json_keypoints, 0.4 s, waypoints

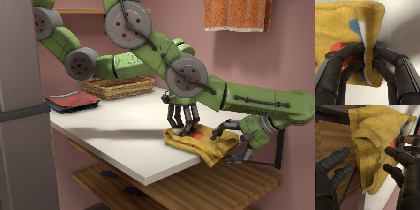R 404 -280 809, -12 78 -62, -9 61 79, 62, tips 18 -39 147, 18 39 147, -18 39 146, -18 -38 146. L 385 -131 825, 0 -9 -100, -5 99 -9, 2, tips 18 8 146, 18 -9 146, -18 -9 145, -18 10 147. Base. Camera -351 -797 1193, 66 70 -27, 73 -68 -1
{"right": {"points": [418.5, -372.8, 883.3, 408.0, -304.6, 776.9, 400.6, -254.5, 841.4], "thumb": [18.5, -39.0, 146.9], "index": [18.4, 39.0, 146.6], "middle": [-18.4, 38.8, 146.3], "ring": [-18.4, -38.5, 146.4]}, "left": {"points": [385.0, -120.1, 944.9, 384.8, -119.9, 824.4, 385.8, -141.5, 826.3], "thumb": [18.3, 8.2, 146.3], "index": [18.4, -9.4, 145.7], "middle": [-18.4, -9.4, 145.3], "ring": [-18.4, 10.0, 146.7]}, "base": [0.0, 0.0, 0.000]}

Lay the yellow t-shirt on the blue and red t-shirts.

{"right": {"points": [423.9, -373.0, 883.6, 411.9, -304.8, 777.2, 403.5, -254.7, 842.2], "thumb": [18.5, -38.5, 146.9], "index": [18.4, 39.3, 146.6], "middle": [-18.4, 38.5, 146.3], "ring": [-18.4, -38.8, 146.4]}, "left": {"points": [386.3, -124.1, 944.1, 386.1, -125.0, 823.7, 387.0, -144.9, 825.5], "thumb": [18.2, -16.2, 132.1], "index": [18.4, 23.7, 125.6], "middle": [-18.4, 23.6, 124.6], "ring": [-18.4, -25.0, 124.7]}}
